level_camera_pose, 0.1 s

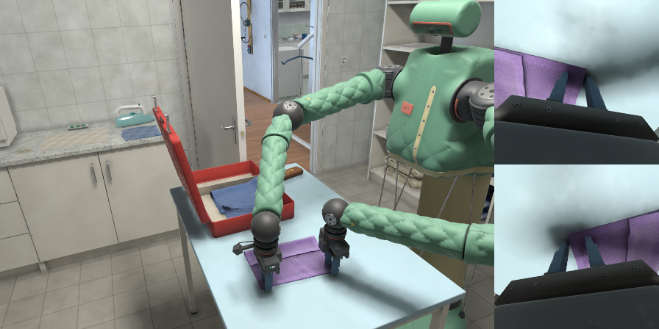R 26 788 867, -2 100 5, -28 -5 96, 33. L 240 789 927, -2 100 6, 28 6 -96, 33. Base. Camera 808, -2 41 91, 100 4 0
R506697467498600505472495596033 L560697482498600506528506404033 B500500500

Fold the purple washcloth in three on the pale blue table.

R506698467 L560698482
